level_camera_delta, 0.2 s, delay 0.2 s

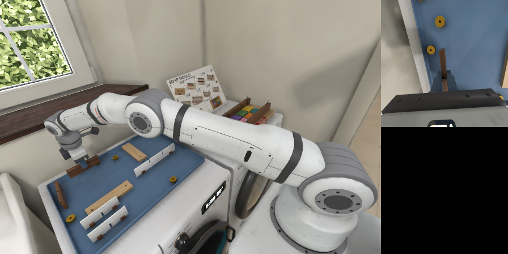R -485 491 524, -16 98 15, 70 22 -68, 11. Base. Camera 1424, -4 54 84, 100 7 0

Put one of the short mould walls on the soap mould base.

R585473537498521498489 B500500500
